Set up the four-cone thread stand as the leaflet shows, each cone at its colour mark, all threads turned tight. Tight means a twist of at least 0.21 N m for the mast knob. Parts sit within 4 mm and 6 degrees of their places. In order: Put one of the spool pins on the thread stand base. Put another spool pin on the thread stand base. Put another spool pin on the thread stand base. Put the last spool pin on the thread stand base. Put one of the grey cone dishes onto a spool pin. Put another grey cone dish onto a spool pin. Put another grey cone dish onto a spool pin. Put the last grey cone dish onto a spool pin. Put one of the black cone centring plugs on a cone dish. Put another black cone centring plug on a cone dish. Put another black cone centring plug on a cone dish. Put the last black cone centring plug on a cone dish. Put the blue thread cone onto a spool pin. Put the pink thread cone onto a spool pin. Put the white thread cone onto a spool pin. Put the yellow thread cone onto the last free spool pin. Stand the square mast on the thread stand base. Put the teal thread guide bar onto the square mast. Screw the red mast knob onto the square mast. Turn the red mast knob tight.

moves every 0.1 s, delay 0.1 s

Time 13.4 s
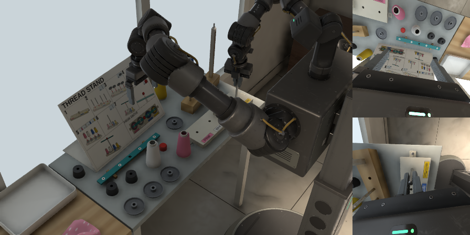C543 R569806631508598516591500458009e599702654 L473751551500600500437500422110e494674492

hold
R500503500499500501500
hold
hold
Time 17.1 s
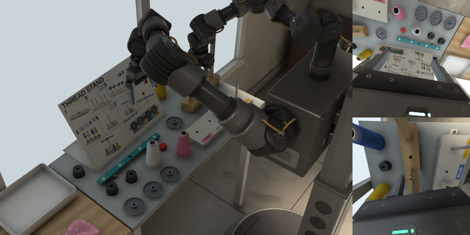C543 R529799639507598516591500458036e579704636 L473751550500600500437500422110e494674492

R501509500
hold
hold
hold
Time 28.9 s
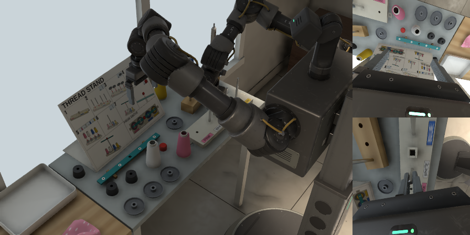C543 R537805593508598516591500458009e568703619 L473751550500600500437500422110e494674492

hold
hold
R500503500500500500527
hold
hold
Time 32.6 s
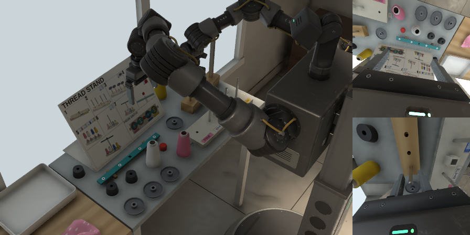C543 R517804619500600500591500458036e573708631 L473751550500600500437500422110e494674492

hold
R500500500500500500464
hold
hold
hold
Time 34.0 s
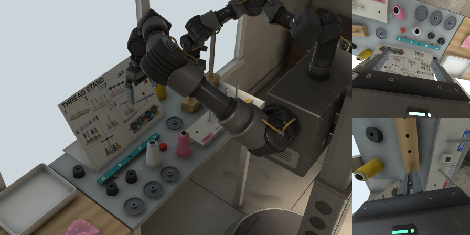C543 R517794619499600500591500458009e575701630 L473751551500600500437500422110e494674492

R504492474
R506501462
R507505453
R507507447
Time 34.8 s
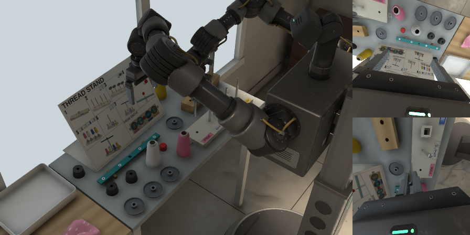C543 R521793588500600500591500458009e570699619 L473751550500600500437500422110e494673492

R504511473
R502511486
R501509494
R500505499
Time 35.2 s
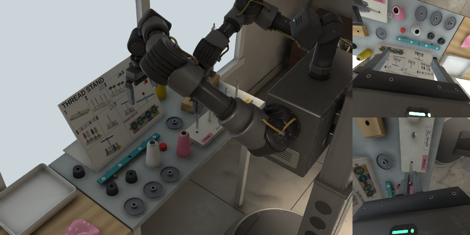C543 R523797576500600500591500458009e566701613 L473751550500600500437500422110e494673492

hold
hold
R501500500
hold
hold
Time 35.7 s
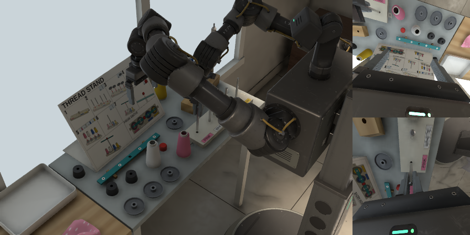C543 R523798576500600500591500458009e566702613 L473751550500600500437500422110e494673492

hold
R500503500
R500507500
R500510500
R500511500
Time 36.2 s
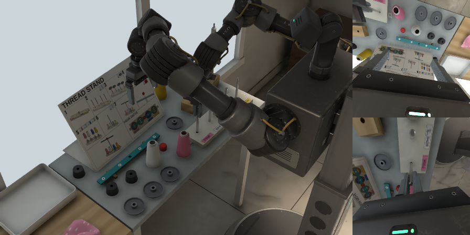C543 R523800576500600500591500458009e565703613 L473751550500600500437500422110e494673492

R500511500
R500511500
R501509500
R501507500
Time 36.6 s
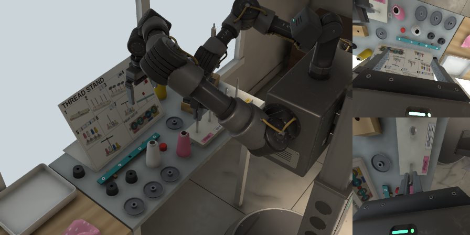C543 R523804576500600500591500458009e564707613 L473751550500600500437500422110e494673492

hold
R500503500
hold
hold
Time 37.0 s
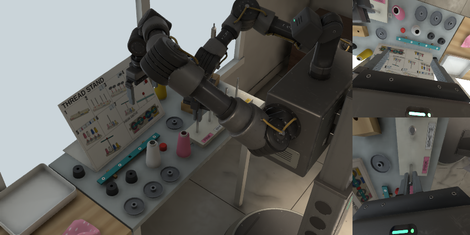C543 R523805576500600500591500458009e564708613 L473751550500600500437500422110e494673492

R500503500500500500527
hold
hold
hold
hold
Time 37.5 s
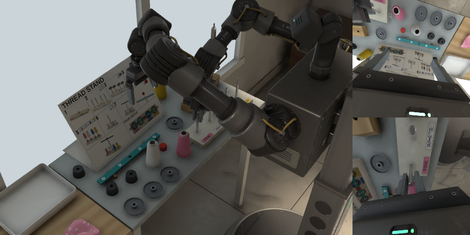C543 R523806576500600500591500458024e564708613 L473751550500600500437500422110e494674492

hold
R501496500
R501491500
R499481501
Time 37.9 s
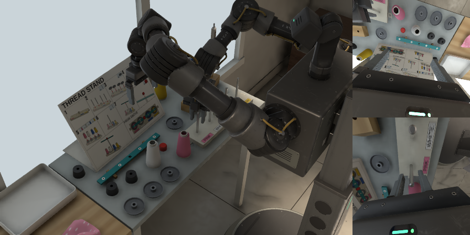C543 R523806576500600500591500458036e564708613 L473751550500600500437500422110e494673492

R497469502499500500500
R494464504497500501500
R490467507494500503500
R484477512491500504503
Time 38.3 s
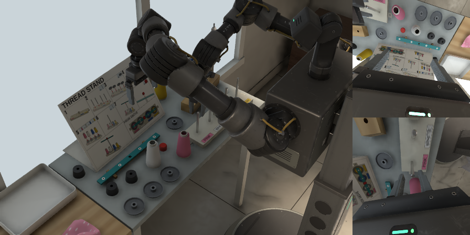C543 R522795576499600498591500458036e566701614 L473751550500600500437500422110e494673492

R476489518487500506500
R469500523484500507500
R465509526481500509500
R466518525481500509500
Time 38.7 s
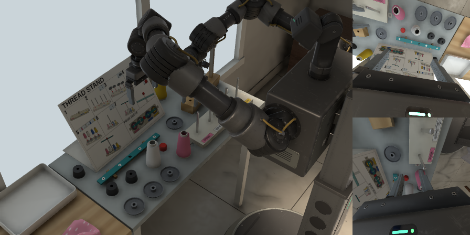C543 R513789583492598482591500458039e571702625 L473751550500600500437500422110e494673492

R471526522484500508500
R478534516488500506500
R485540510492500504500
R491539505495501502500
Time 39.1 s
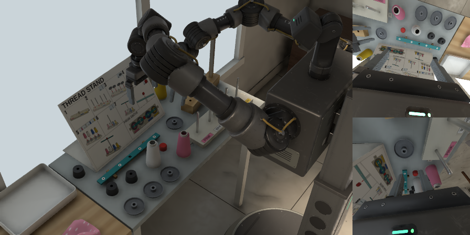C543 R502799592482590461591500458039e573717634 L473751551500600500437500422110e494673492

R496532502
R499522500500500501500
R500514500
R500507500
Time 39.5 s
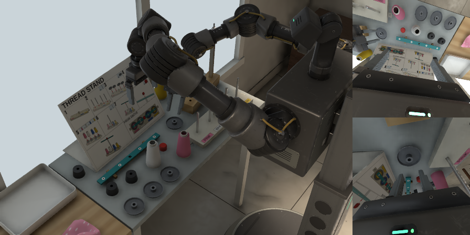C543 R499812593481588457591499458039e572727634 L473751551500600500437500422110e494673492

hold
hold
hold
R501504499
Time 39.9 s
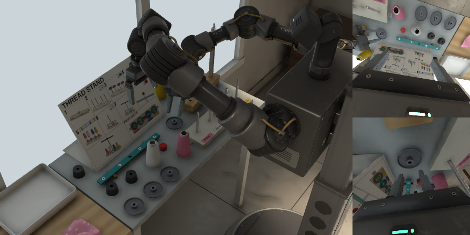C543 R499814593480588458591500458039e572729634 L473751550500600500437500422110e494673492

R501510499
R501519499
R500524499
R500524500
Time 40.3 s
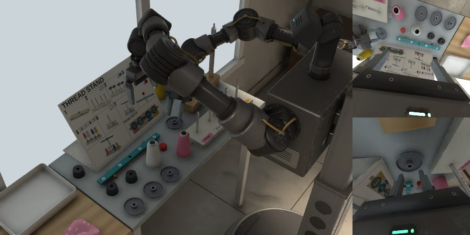C543 R499819593480588458591500458039e571731634 L473751550500600500437500422110e494673492

R500519500
R500511500
R501507500
hold
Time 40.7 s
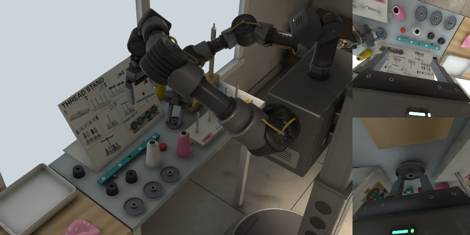C543 R499825593480588458591500458039e570736632 L473751550500600500437500422110e494673492

hold
hold
R500500500500500500476
hold
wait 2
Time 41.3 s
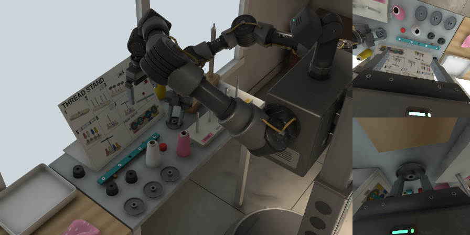C543 R499826593480588458591500458032e571737632 L473751550500600500437500422110e494673492

hold
hold
R500496500
R500489500500500500494
R503478502
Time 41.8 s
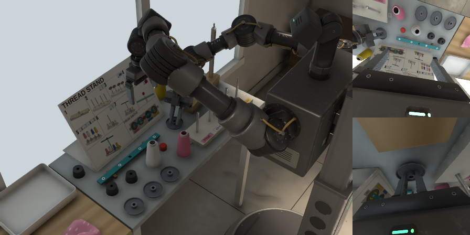C543 R499826593480588458591500458020e571737632 L473751550500600500437500422110e494673492

R507465505
R515459511
R525458519
R533461525499500500500
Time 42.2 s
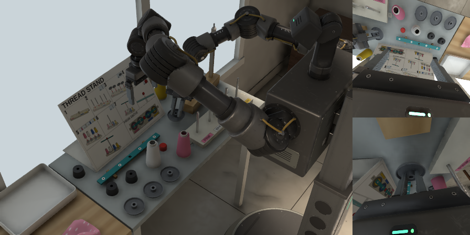C543 R502814595480589458591500458020e574728637 L473751550500600500437500422110e494673492

R538464528
R541467528
R544470526
R547473523
